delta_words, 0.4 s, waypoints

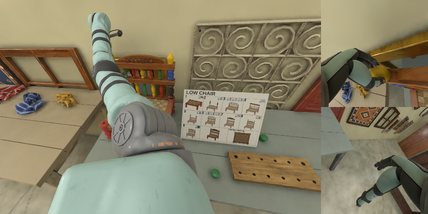R 532 312 -216, -1 100 0, 99 1 15, 81, tips 13 -10 103, 18 89 104, 3 90 105. L -311 290 758, -2 100 -1, 46 0 -89, 27, tips 13 -19 104, 20 -58 105, 4 -58 105. Base. Head 81 43. Camera 710, -5 69 72, 100 7 0

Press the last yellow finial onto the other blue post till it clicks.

R left 1 up 1 L left 1 up 3 tipaway 0 close 15t503467487i498517495m500517493 B500500500
